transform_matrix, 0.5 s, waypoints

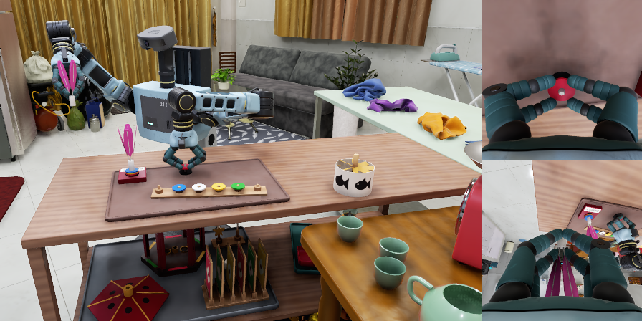R 538 21 1082, 36 50 -79, -82 58 0, 0, tips 19 -5 130, 19 8 131, -19 10 132, -19 -11 132. L 432 363 860, 0 0 -100, 54 -84 0, 13, tips 19 14 108, 19 -15 108, -19 -15 108, -19 15 108. Base. Camera 1309 1039 1332, -81 -44 -37, -48 88 0
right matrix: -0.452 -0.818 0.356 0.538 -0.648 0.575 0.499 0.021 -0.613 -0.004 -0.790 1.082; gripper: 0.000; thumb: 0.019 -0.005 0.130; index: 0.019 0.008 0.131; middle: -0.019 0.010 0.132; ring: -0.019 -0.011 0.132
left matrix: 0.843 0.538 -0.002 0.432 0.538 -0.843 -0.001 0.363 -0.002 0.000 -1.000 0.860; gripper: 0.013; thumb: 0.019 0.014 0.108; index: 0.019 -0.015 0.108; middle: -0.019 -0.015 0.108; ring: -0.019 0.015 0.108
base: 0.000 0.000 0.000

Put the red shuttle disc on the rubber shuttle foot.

right matrix: -0.452 -0.818 0.356 0.538 -0.647 0.575 0.500 0.021 -0.614 -0.004 -0.789 1.082; thumb: 0.019 -0.002 0.129; index: 0.019 0.005 0.129; middle: -0.019 0.002 0.129; ring: -0.019 -0.002 0.129
left matrix: 0.843 0.537 -0.002 0.432 0.537 -0.843 -0.001 0.363 -0.002 0.000 -1.000 0.844; gripper: 0.000; thumb: 0.019 0.013 0.108; index: 0.019 -0.012 0.107; middle: -0.019 -0.012 0.107; ring: -0.019 0.011 0.106
